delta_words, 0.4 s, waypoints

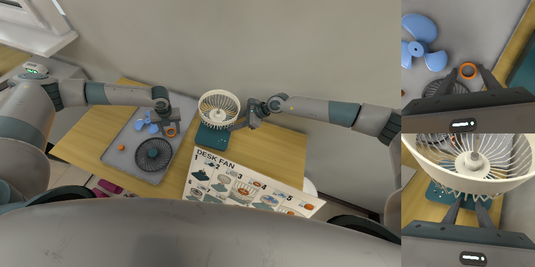R 157 686 442, -58 81 12, 20 0 98, 46. L -156 711 416, 0 100 0, 99 0 14, 67. Base. Head 6 60. Camera 1510, 0 87 50, 100 0 0

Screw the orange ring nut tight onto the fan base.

R left 3 down 13 tipaway 0 open 1 L down 1 away 1 tipaway 0 close 40 B500500500
